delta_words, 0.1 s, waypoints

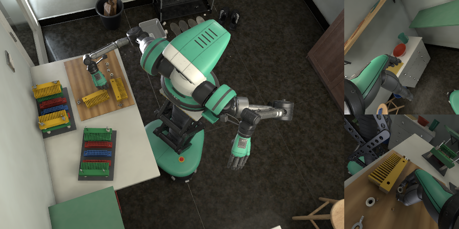R -306 1742 981, 19 98 10, 47 0 -88, 7, tips 15 30 124, 16 60 126, 6 43 74, -10 40 66, -21 39 60. L 357 1284 392, -1 100 -1, 19 1 98, 96, tips 15 12 123, 21 -106 124, 4 -106 125, -13 -107 122, -28 -104 102. Base. Camera 1766, 6 91 41, 100 -7 0

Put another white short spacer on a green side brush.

R up 14 near 1 cw 1 close 7t501511497i501490496m500500495r500500495l501500497 L down 1 B500500500
